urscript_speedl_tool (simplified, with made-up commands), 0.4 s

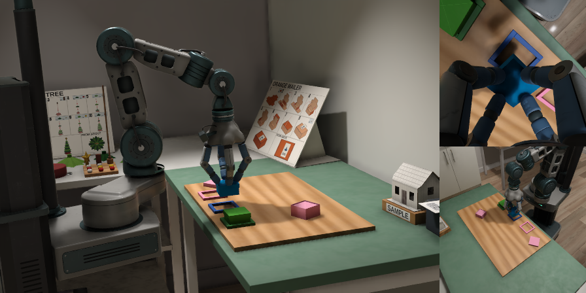R -5 434 1616, 1 100 1, -19 -1 98, 37, tips 0 -27 158, 28 0 158, 0 29 158, -28 0 158. Base. Camera 535, -1 21 98, 100 6 0

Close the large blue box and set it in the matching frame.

speedl(in_tool([0.028, -0.016, 0.006, 0.00, -0.01, -0.14]), a=5)
rq_move(221)
set_thumb([0.000, 0.000, 0.000])
set_index([0.000, 0.000, 0.000])
set_middle([0.000, 0.000, 0.000])
set_ring([0.000, 0.000, 0.000])
set_base([0.000, 0.000, 0.000])
